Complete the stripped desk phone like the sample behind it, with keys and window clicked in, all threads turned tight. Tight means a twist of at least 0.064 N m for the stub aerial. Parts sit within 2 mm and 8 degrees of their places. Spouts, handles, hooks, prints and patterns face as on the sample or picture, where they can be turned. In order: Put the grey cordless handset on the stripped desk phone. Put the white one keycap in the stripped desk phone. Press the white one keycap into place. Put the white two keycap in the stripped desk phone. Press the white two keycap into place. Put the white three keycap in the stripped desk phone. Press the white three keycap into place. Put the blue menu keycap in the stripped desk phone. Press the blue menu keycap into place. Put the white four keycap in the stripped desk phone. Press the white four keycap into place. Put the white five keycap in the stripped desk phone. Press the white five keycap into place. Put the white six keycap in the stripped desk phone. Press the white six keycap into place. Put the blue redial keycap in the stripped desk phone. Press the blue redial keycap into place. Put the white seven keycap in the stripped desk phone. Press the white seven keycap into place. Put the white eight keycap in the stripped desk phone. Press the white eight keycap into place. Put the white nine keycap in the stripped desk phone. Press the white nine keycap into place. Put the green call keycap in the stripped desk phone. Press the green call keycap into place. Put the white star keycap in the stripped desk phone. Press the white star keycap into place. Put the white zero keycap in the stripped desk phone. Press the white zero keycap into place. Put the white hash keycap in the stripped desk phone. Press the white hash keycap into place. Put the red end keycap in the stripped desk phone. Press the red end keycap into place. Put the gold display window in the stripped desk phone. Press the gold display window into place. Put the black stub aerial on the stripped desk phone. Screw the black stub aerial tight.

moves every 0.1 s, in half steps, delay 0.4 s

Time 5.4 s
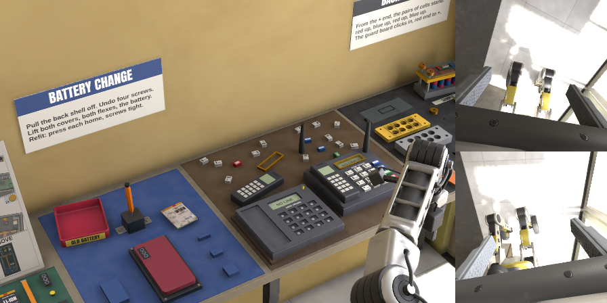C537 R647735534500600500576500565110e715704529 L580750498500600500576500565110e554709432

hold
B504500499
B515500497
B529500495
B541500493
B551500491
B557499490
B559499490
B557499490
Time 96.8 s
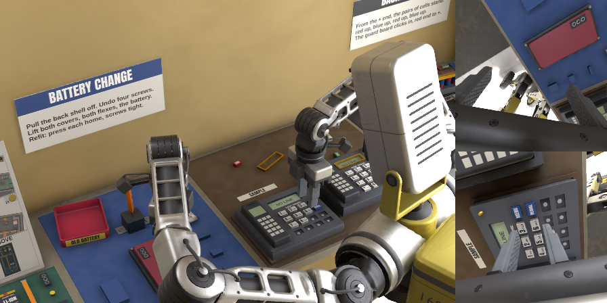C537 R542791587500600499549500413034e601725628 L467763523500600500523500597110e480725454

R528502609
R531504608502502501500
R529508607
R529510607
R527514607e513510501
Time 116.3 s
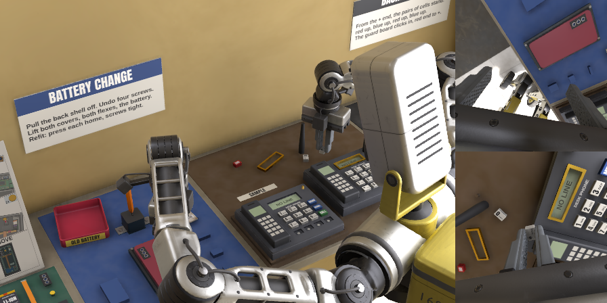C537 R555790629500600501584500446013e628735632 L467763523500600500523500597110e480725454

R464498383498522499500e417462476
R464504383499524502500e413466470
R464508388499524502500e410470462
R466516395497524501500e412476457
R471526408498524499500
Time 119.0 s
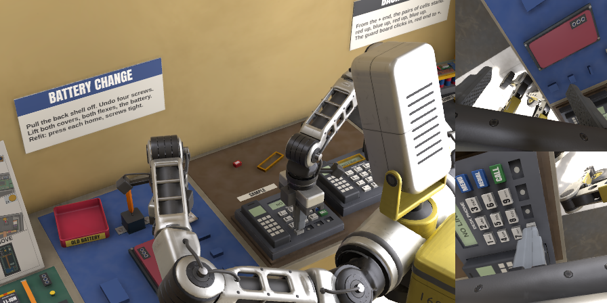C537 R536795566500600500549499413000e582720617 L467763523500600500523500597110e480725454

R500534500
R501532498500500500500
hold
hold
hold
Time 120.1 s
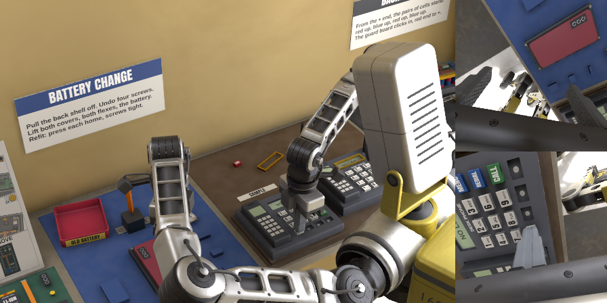C537 R536798566500600501549501413000e581721617 L467764523500600500523500597110e480725454

R515490606500574500500
R516496608500574500500
R516500608501574498500
R514504608501574498500
R515508606503574499500e541510511
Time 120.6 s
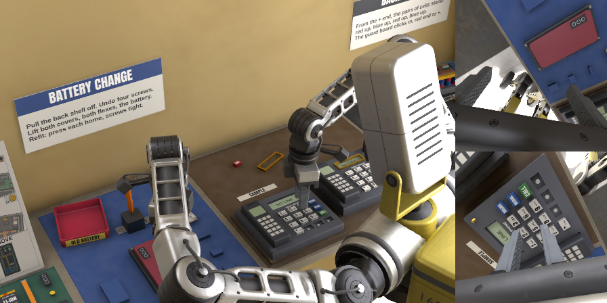C537 R538789583500600500506500400028e596718623 L467763523500600500523500597110e480725454

R515512606502574501500e534510508
R513518605502574501500e529528514
R513524603500574500500e519536517
R514530592500574500500e512534514
R512532576501572498500e508534512
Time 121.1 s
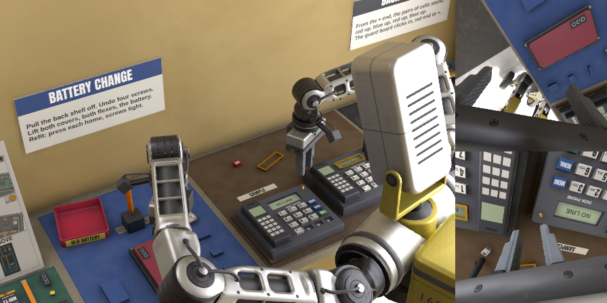C537 R542789613500600499439500421028e612721628 L467763523500600500523500597110e480725454

R506532548503562499500
R503528525502548501500
R501516509502526501500
hold
hold
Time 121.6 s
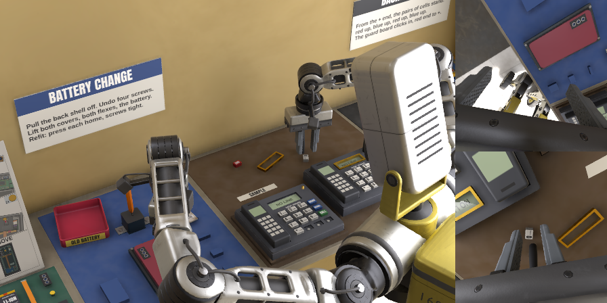C537 R546796639500600499402500481028e617730632 L467763523500600500523500597110e480725454

hold
R499514497
R499528497
R501526498498500499500
R500516500498500499472
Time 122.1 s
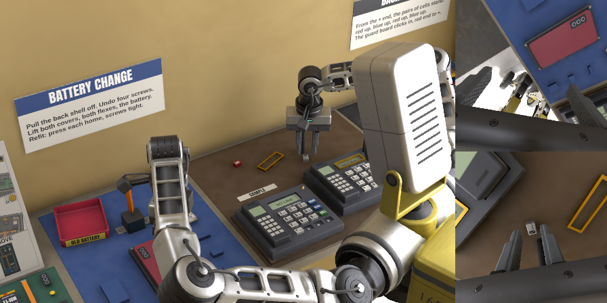C537 R546800643500600500400500504028e617732632 L467763523500600500523500597110e480725454

hold
R500502500
hold
R500498500500498500500
R500482496500490500500
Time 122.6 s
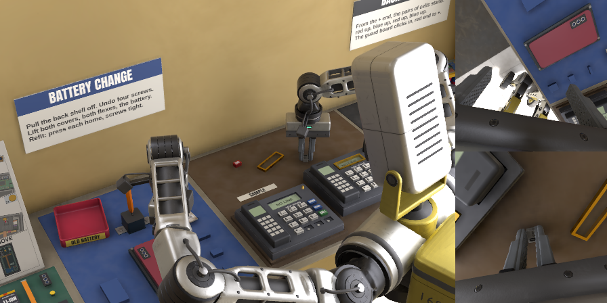C537 R546805642500600499400500503013e616734633 L467763523500600500523500597110e480725454

R499462487500476500500
R497444460500452500500
R496436431500432500500
R497446408500422500500
R496460394500420500500e491474490
R494472389500420500500e480474490
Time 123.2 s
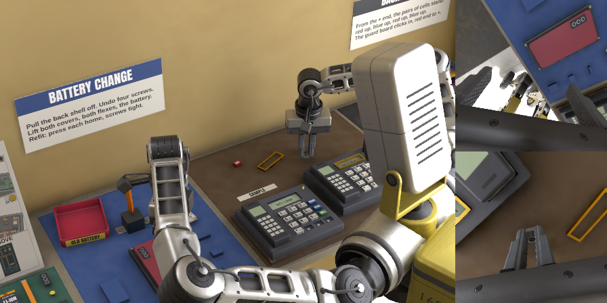C537 R546800640500600500401500489013e616732632 L467763523500600500523500597110e480725454

R493482387498422499500e472478490
R494492385498422499500
R495498383498422499500
R494504385498422499500
R493512387498422499500
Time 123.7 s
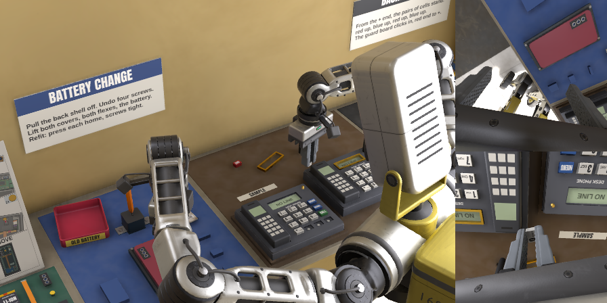C537 R545787612500600501435501424013e615726630 L467763523500600500523500597110e480725454

R495522398498422499500e430496480
R495530413497424501500e435502479
R497534440497434501500
R498530469499450502500
R498518488500474500500
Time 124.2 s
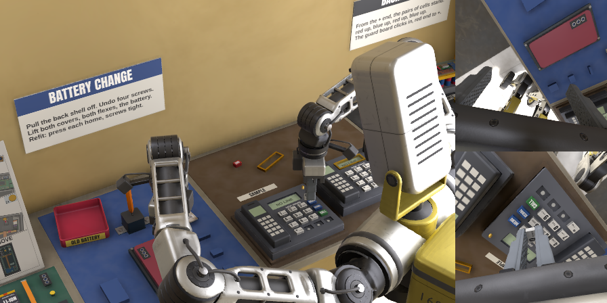C537 R543788581501600501505501400013e600722626 L467763523500600500523500597110e480725454

R499506497500492500500
hold
hold
R499506502
R500512500500500500500
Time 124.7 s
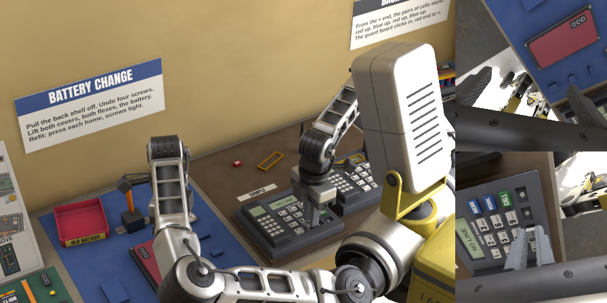C537 R543795569500600500549500413013e588724623 L467763523500600500523500597110e480725454

R500514500
R502512501500500500510
R502508501500500500506
hold
hold
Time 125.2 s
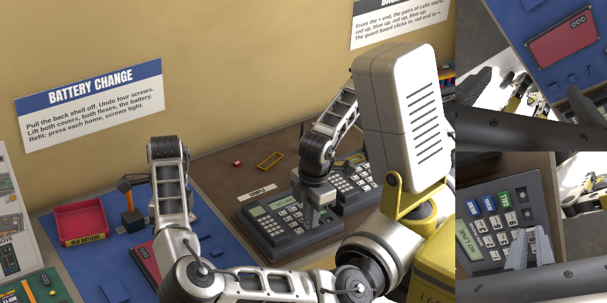C537 R543797570500600500550500413013e588725623 L467763523500600500523500597110e480725454

R498500499
R496490498
R493478497
R494482498
hold
hold
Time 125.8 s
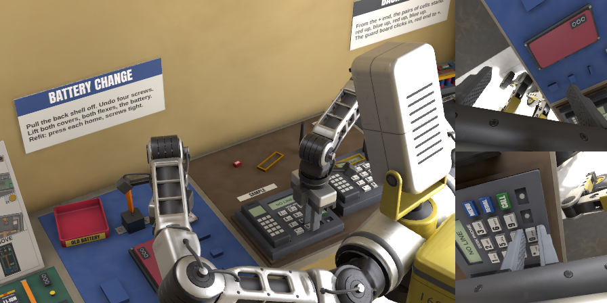C537 R543798570500600500550500413019e587726623 L467763523500600500523500597110e480725454

R500500500500500500481
hold
hold
hold
R500502500
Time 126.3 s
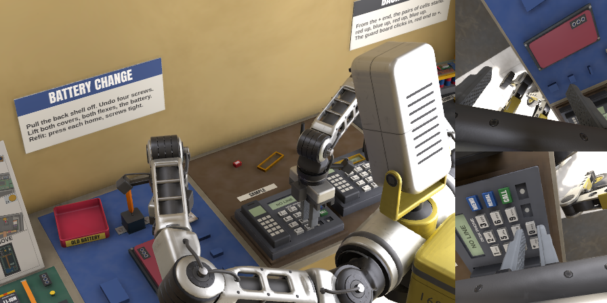C537 R542795569500600500550500413019e587724623 L467763523500600500523500597110e480725454

R500512500
R500524500
R500532500
R500534500
R502532501
hold
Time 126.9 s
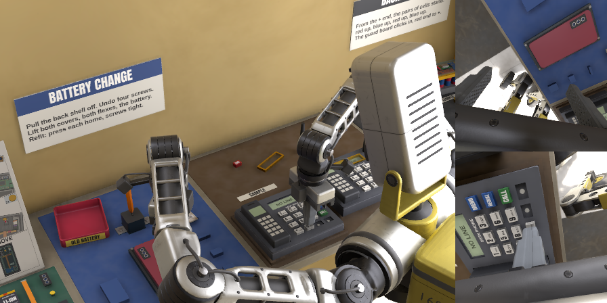C537 R542796569500600500550500413000e587725623 L467763523500600500523500597110e480725454

hold
hold
R502508501
R504486506499498497534
R512470538499486497500e541492515
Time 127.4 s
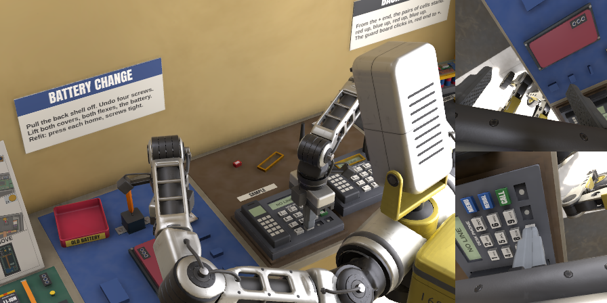C537 R542798569499600501550501413000e586726623 L467763523500600500523500597110e480725454

R520464571501474498500
R527476596503464497500
R531486608503456497500
R531494613503454497500
R530496614504454495500e580522516
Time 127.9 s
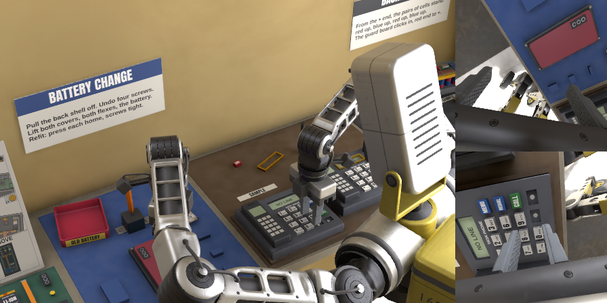C537 R543794575501600500556500417034e590725624 L467763523500600500523500597110e480725454

R526498615506454496500
R523500616505454498500
R521504617505456498500
R516504617507456499500
R512504618507454499500
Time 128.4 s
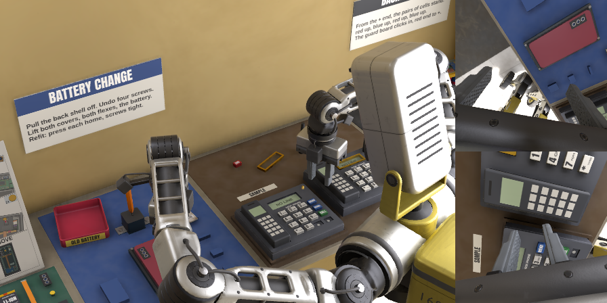C537 R552791605503600504585500447034e614732632 L467763523500600500523500597110e480725454

R509506619507454499500e520510500
R505508619507454499500e506506500
R500510619506454500500e499508502
R498514618506454500500
R497514618508454501500
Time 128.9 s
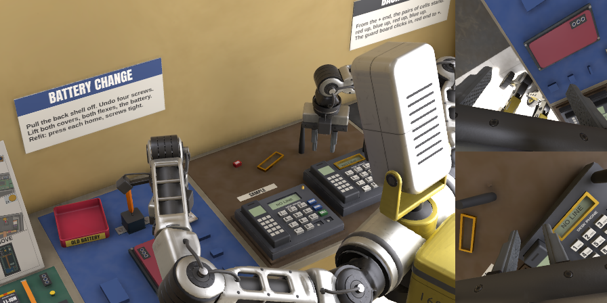C537 R557792638501600509599500487034e628739633 L467763523500600500523500597110e480725454

R494516608507452503500
R493520595506454502500
R494522567506462502500
R493520538506470502500
R493510517
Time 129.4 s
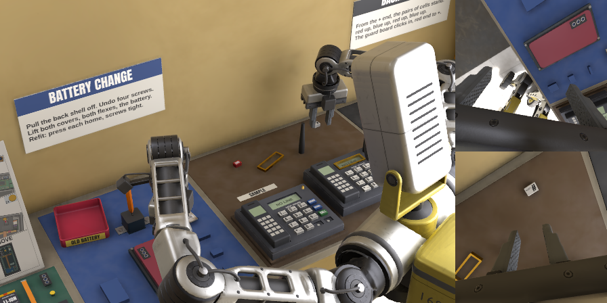C537 R558795670496599514596500530034e627741634 L467763523500600500523500597110e480725454

R496502505502496501500
R497500501
hold
R498502499
R498514499
